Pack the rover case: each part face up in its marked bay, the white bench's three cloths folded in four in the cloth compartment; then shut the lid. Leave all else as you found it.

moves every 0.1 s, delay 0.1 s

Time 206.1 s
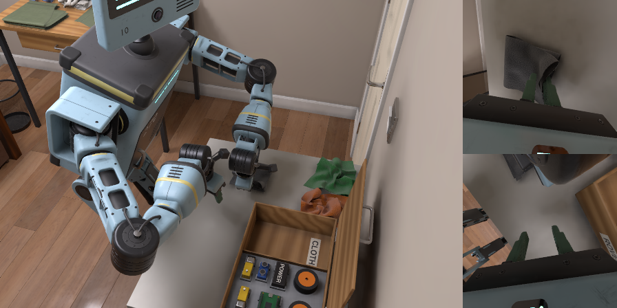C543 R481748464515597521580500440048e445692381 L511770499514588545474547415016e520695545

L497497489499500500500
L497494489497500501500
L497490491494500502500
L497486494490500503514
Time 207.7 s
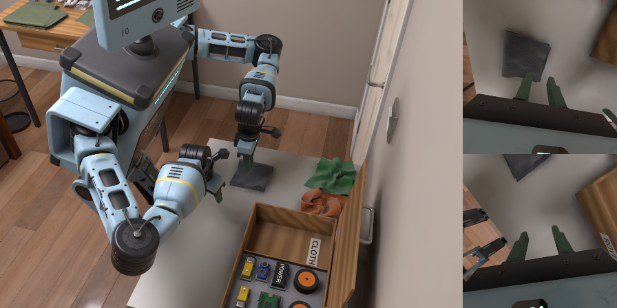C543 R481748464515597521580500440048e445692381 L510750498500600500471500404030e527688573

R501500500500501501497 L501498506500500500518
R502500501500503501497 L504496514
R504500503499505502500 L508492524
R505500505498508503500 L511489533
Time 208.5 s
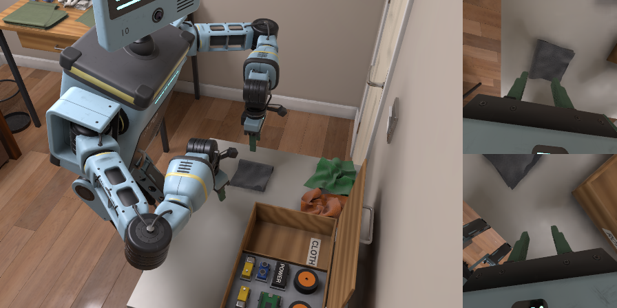C543 R485747467512598516568503427045e451693384 L516743519500600499471500404048e525683594

R510501512498511504500 L512491536501502500500
R513501517498513503500 L510494532501503500500
R515503521498514503500e528502525 L509497529501503500500
R517504524498515504500 L509499527500504500500
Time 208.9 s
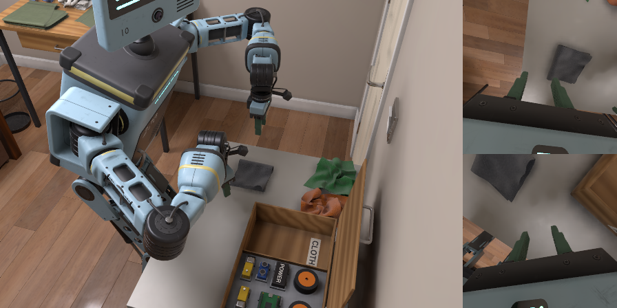C543 R491748474509599511551505414045e463694394 L522740536500600500468500405048e518680613

R517503525497515504500 L509499526500504500500
R517503526497515503500 L509499526500504500500
R517503525497515503500 L509499526501505500500e486495520
R517504524498514503500 L509499526501504500500e485494521
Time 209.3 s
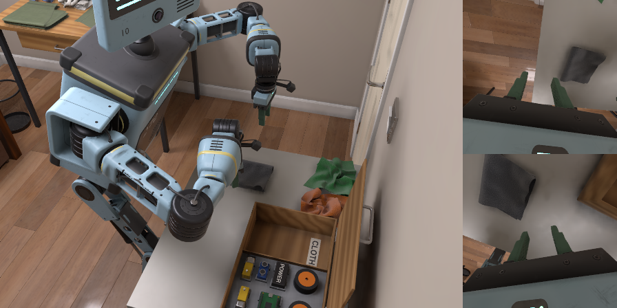C543 R497749484505600505532503405045e473696405 L525739546500600500462500407048e513680621

R517504525498514503500 L509499526500504500500
R516504525497515503497 L508500526500504500500
R516504527498515502500 L509499525500505500500
R515507527498515502500 L508499524500506500500
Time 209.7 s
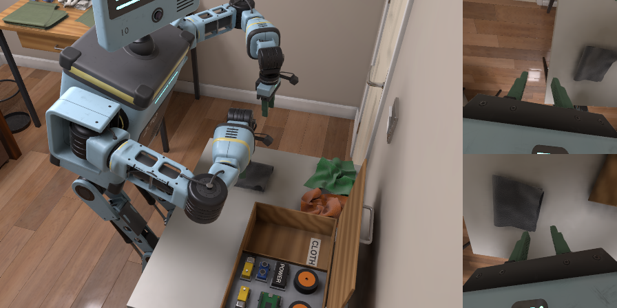C543 R505751495501600500510500400042e481698419 L529739558500600500456500410048e507678630

R514509527498515501500 L507500522500506500500
R514510528498515500500 L507500521501506500500
R514510528498515500500e507502534 L507500521501506500500
R514511528498515499500e506502534 L507500520500506500500
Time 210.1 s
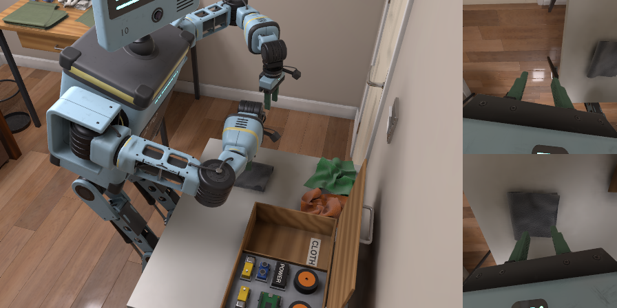C543 R512756509499600497483497401042e486701438 L533739569500600500447500415048e499678638

R513511526498513499500e504504532 L506500518500506500500
R511513524499511500500e501505530 L505500514500505500500
R509512519500507500500 L503499509500503499500
R506512515500503499500 L501500504
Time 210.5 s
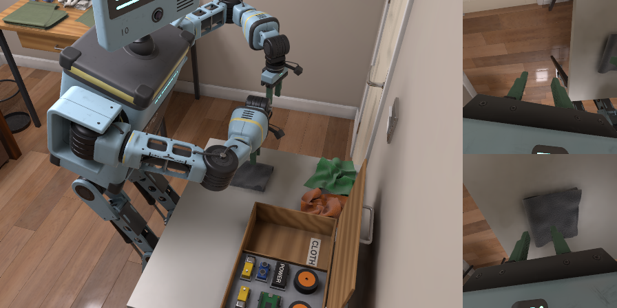C543 R517761519498600495467495406042e487702451 L535739575500600500440500420048e495678641

R503510509
R502506505
R501503503
hold
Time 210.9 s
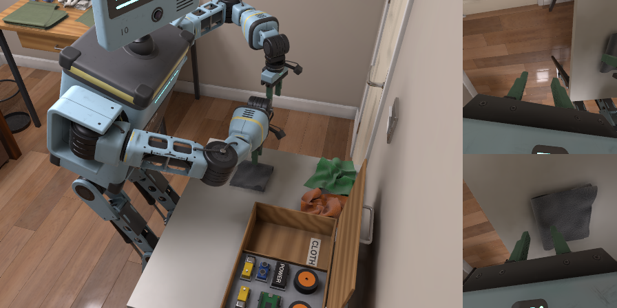C543 R518764522499600495467495406042e487704455 L535739575500600500440500420048e495678641

hold
hold
R500502500
R500504500
R500505500
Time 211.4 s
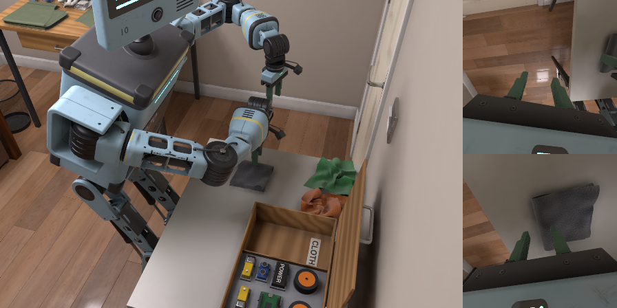C543 R518765522499600495467495406042e486704455 L535739575500600500440500420048e495678641

R500505500
R500506499
R500506499
R500506500
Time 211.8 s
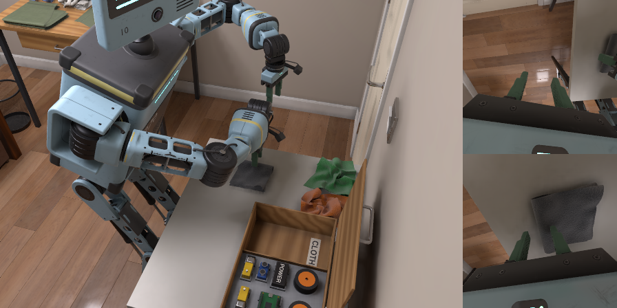C543 R518767522499600495467495406042e486705455 L535739575500600500440500420048e495678641

R500505500
R500505500
R500506500
R500505500
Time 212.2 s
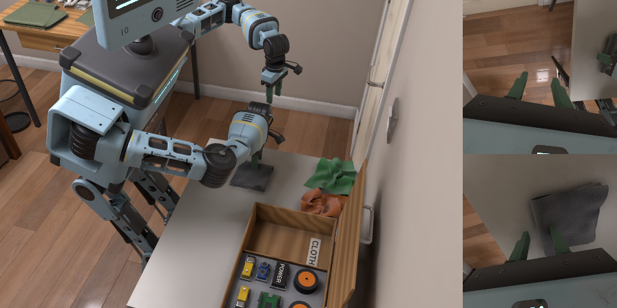C543 R518770522499600495467495406042e485707456 L535739575500600500440500420048e495678641

R500504500
R500504500
R500504500
R500503499
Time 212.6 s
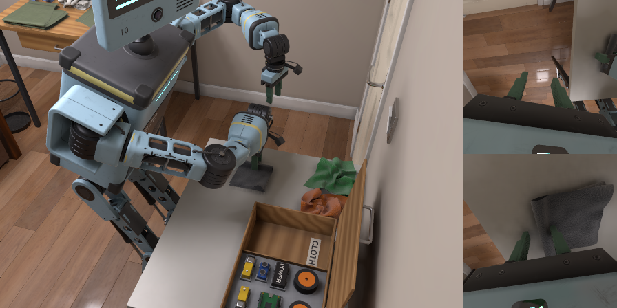C543 R518772522499600495467495406042e485707456 L535739575500600500440500420048e495678641

R500503499
R500503500
R500504500
R500500500
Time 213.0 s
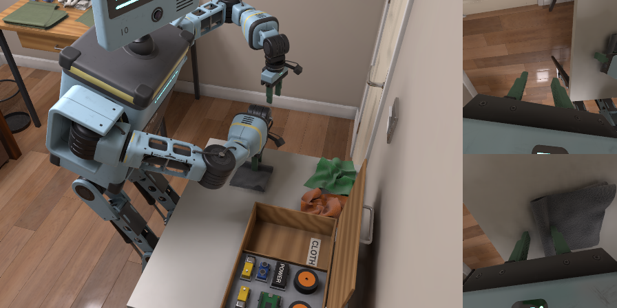C543 R518772522499600495467495406042e485708456 L535739575500600500440500420048e495678641

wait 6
R500501500
hold
R500502500
hold
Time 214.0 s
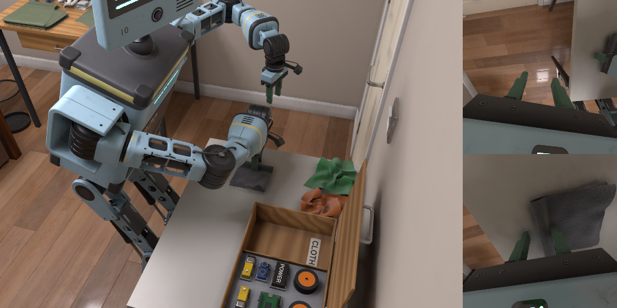C543 R518772522499600495467495406042e485708456 L535739575500600500440500420048e495678641

hold
R500502500500500500488
hold
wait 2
R500501500501500500488
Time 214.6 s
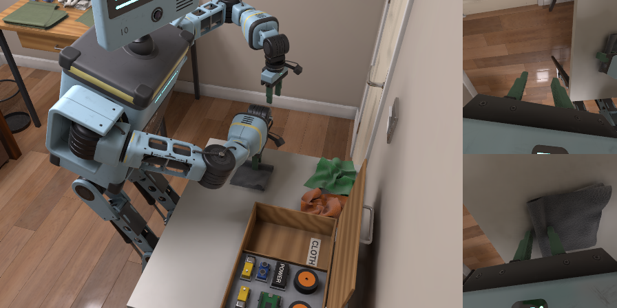C543 R518772522499600494467494406030e485708456 L535739575500600500440500420048e495678641

hold
R500502500500500500497
hold
hold
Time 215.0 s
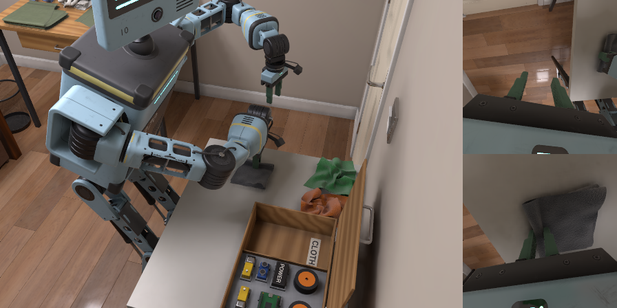C543 R518772522499600495467495406017e485708456 L535739575500600500440500420048e495678641

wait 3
R500501501500500500492
R500501501500500500492
R500502500501500500493
R500502499501500500494
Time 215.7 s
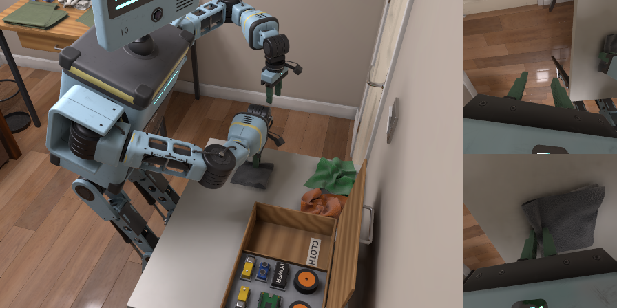C543 R518772522499600495467494406013e485708456 L535739575500600500440500420048e495678641

R500502500500500500494
R500502500500500500494
hold
hold
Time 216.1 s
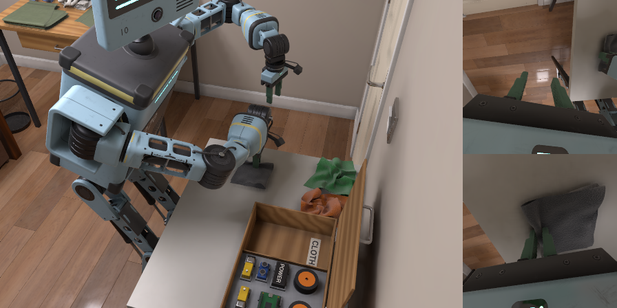C543 R518772522499600495467495406012e485708456 L535739575500600500440500420048e495678641

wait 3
R500500499
R500498499
R500495498
R500492498500500501500
R499489497
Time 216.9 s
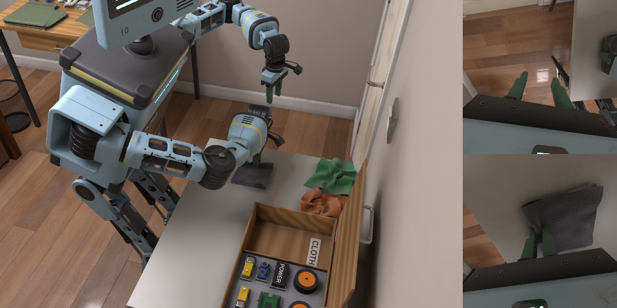C543 R518771522499600495467495406012e485708455 L535739575500600500440500420048e495678641

R499487496499500501500
R499484494
R500482492498500500500
R500480490
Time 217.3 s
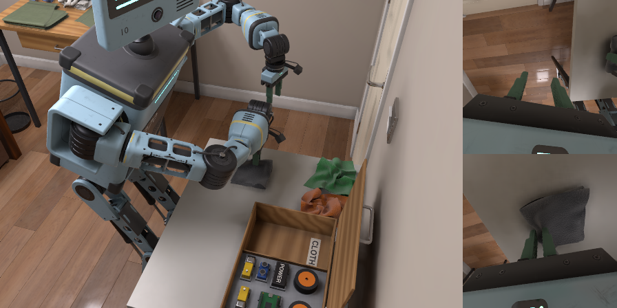C543 R518764519498600494467494406012e486704452 L535739575500600500440500420048e495678641

R499479490498499501500
R499478489
R500477487498499501500
R501476485498498501500e504484489
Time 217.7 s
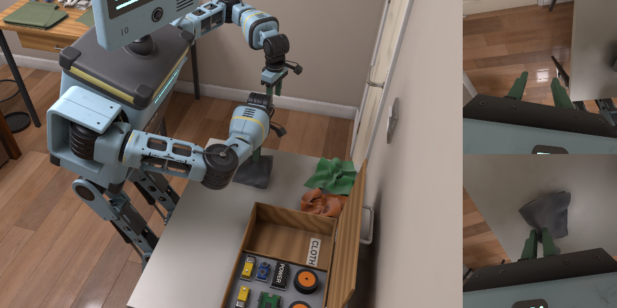C543 R517756515497600492468491406012e487701449 L535739575500600500440500420048e495678641

R501475485498498501500
R501476485497499501500
R501479486497499501500e503482491
R501485489498499501500e503481492
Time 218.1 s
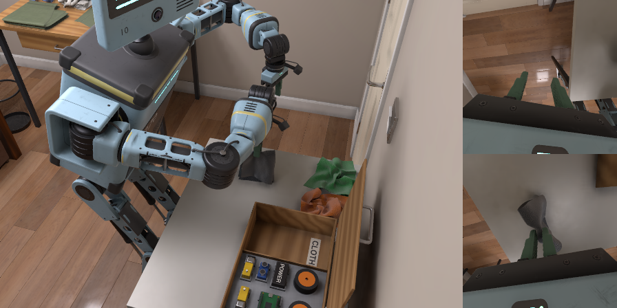C543 R518744508496599488470487405012e489692443 L535739575500600500440500420048e495678641

R501490494e502485495
R500495497
hold
hold
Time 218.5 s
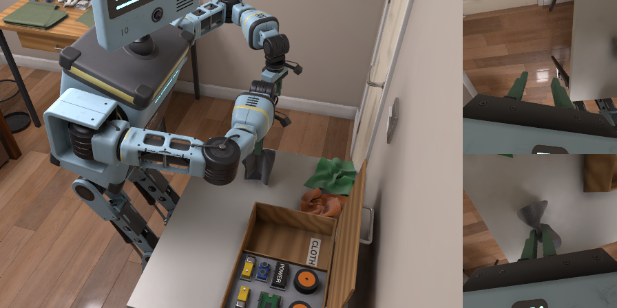C543 R518740505496599486471486405012e490688442 L535739575500600500440500420048e495678641

hold
hold
hold
hold
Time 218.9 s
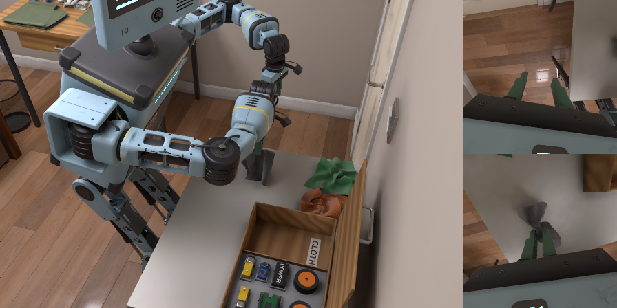C543 R518740505496599487471486405012e490688442 L535739575500600500440500420048e495678641

hold
hold
hold
hold
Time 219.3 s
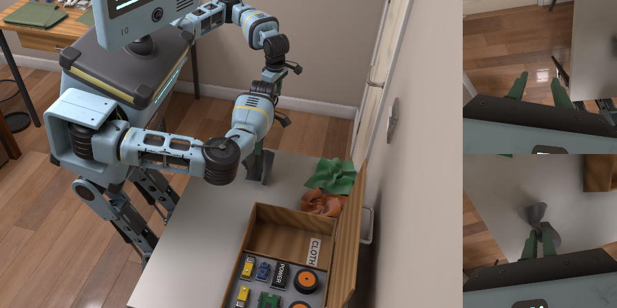C543 R518740505496599487471486405012e490688442 L535739575500600500440500420048e495678641

hold
hold
hold
hold
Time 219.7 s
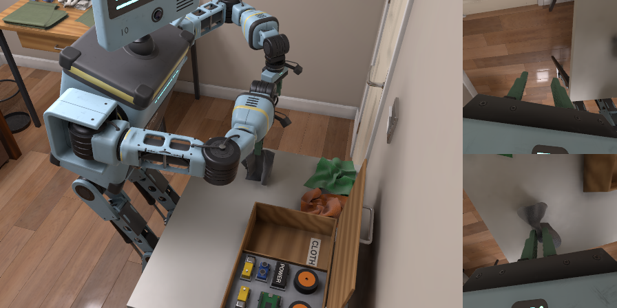C543 R518740505496599487471486405012e490688442 L535739575500600500440500420048e495678641

hold
hold
R500502503
R500504506499499501500
R501507511498499501500
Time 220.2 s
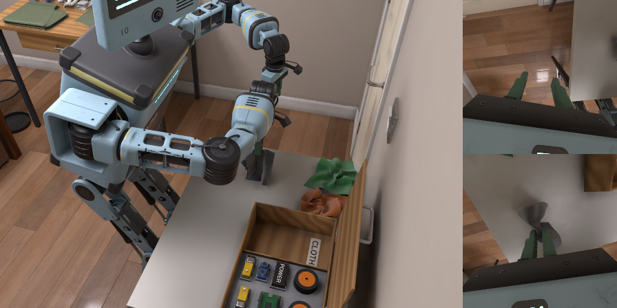C543 R518741506495599486472485405012e490689443 L535739575500600500440500420048e495678641

R501510515
R501513516498500500500
R501514516
R501515516
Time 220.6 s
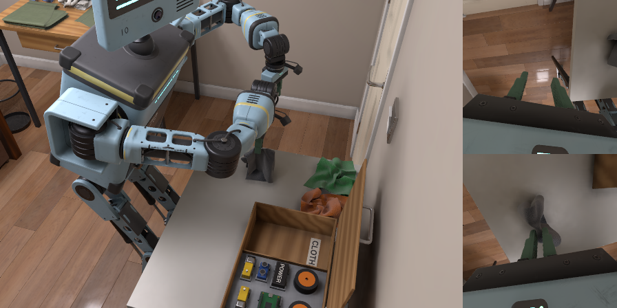C543 R519746513494598483472482406012e490691452 L535739575500600500440500420048e495678641

R501516515
R501516515
R501517514
R501518513
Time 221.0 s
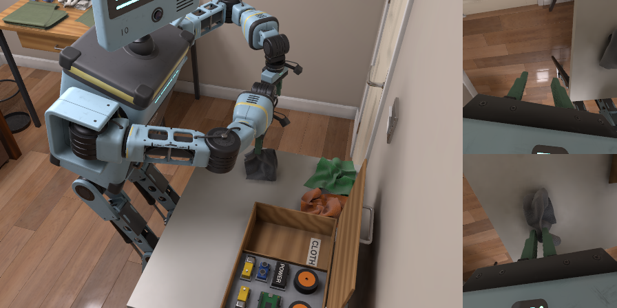C543 R519754520494598483472482406012e489695459 L535739575500600500440500420048e495678641

R501518512
R501515509
R500508505
hold
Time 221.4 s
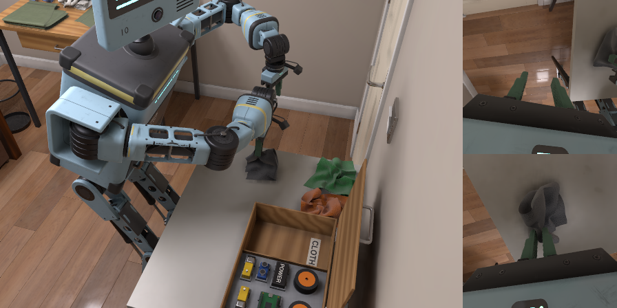C543 R519760524495598483472482406012e488698464 L535739575500600500440500420048e495678641

hold
hold
R499495497501500500500e502494494
R497488494502500499500
R494479490504500499500
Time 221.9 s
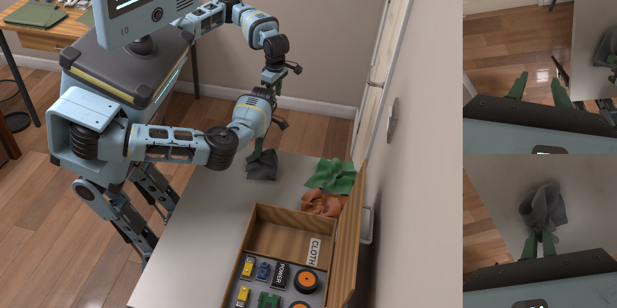C543 R519758523495599484472484405012e489696461 L535739575500600500440500420048e495677641

R492472486505500499500
R492467483505500499500
R490465483504500499500
R489464484504500499500
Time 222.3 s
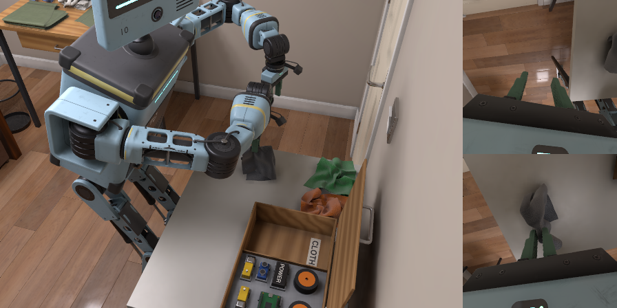C543 R516745516498600492472491404012e490691447 L535739575500600500440500420048e495678641

R489465483504500500500e500485474
R489465483504500500500e499483475
R490464483503500500500e498483477
R490463484502500500500e498473479
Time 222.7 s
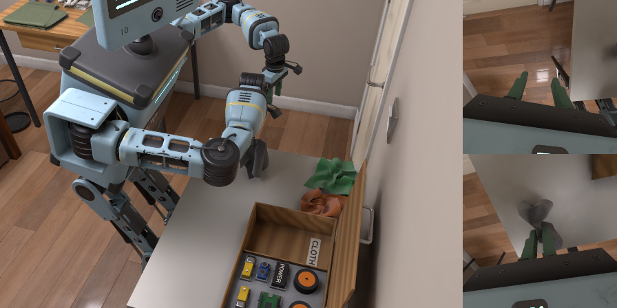C543 R511730509500600498472498404012e489684436 L535739575500600500440500420048e495678641

R490464486502500500500e497470481
R491463487e496470484
R491463486e495466486
R491463487e494468487
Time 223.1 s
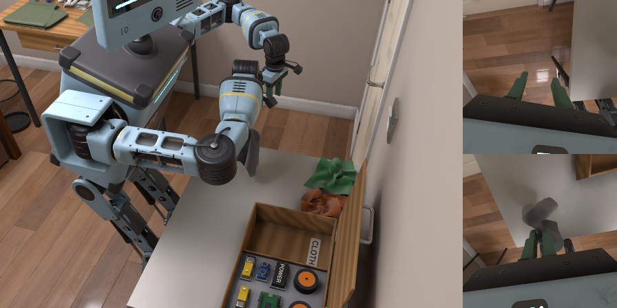C543 R506713503500600500472500404012e487670428 L535739575500600500440500420048e495678641

R492466489e493471489
R494475492e494477493
R497485495e495483495
R499493497e497489498
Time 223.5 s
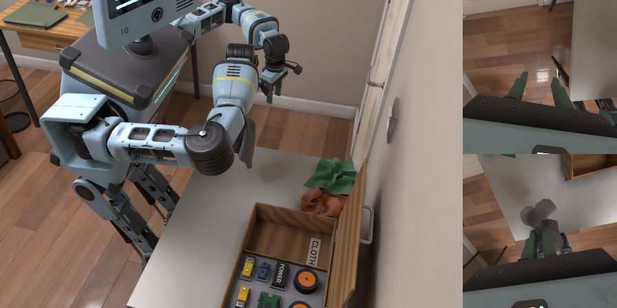C543 R503700498500600500472500404012e484660424 L535739575500600500440500420048e495678641

Re499497499
hold
hold
hold
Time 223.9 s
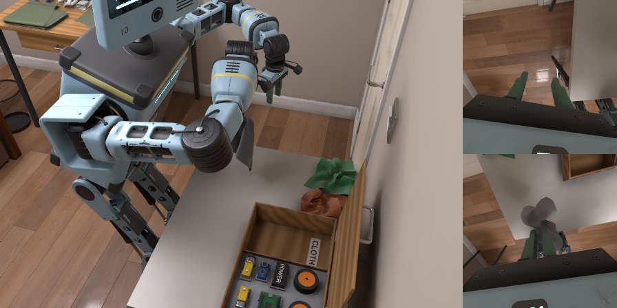C543 R503699498500600500472500404012e484659424 L535739575500600500440500420048e495678641

hold
hold
hold
hold
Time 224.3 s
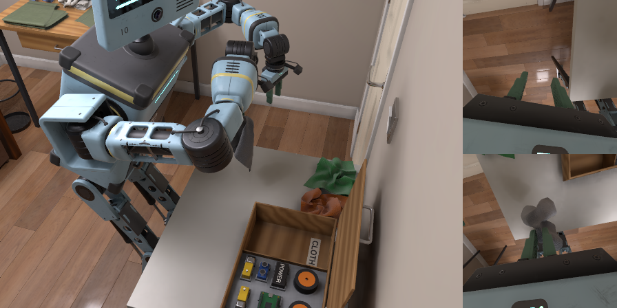C543 R503699498500600500472500404012e484659424 L535739575500600500440500420048e495678641

hold
hold
hold
hold
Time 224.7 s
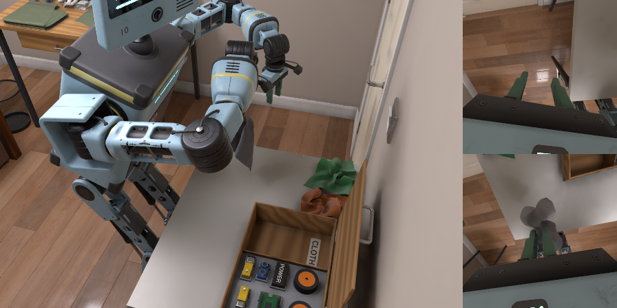C543 R503699498500600500472500404012e484659424 L535739575500600500440500420048e495678641

hold
hold
hold
hold
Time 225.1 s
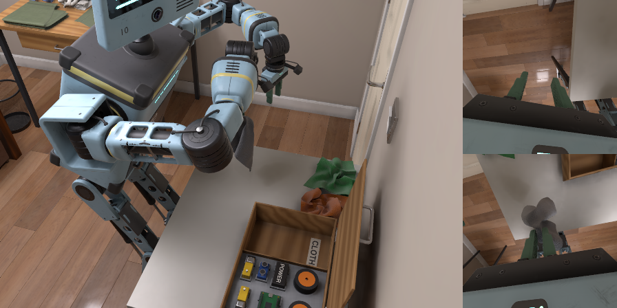C543 R503699498500600500472500404012e484659424 L535739575500600500440500420048e495678641

hold
hold
hold
hold
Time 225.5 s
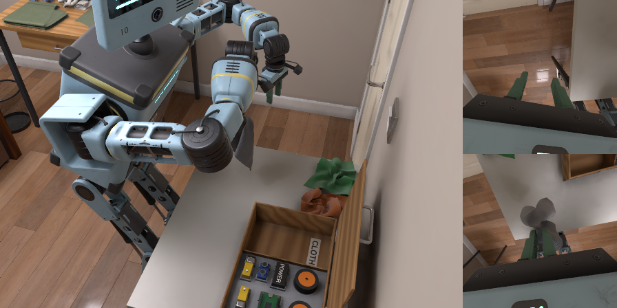C543 R503699498500600500472500404012e484659424 L535739575500600500440500420048e495678641

L499500498498502500503
L499501495495503500500
L497501492492506500500
L496501489489508499500
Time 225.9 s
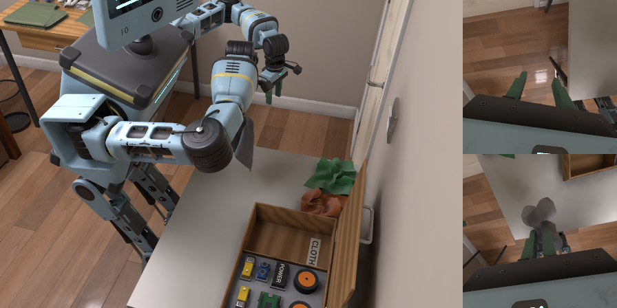C543 R503699498500600500472500404012e484659424 L534739573500600493436495423051e493678642

L496502487487510499500
L495502486486511500500
L495501485485510500500
L495501486485510500500
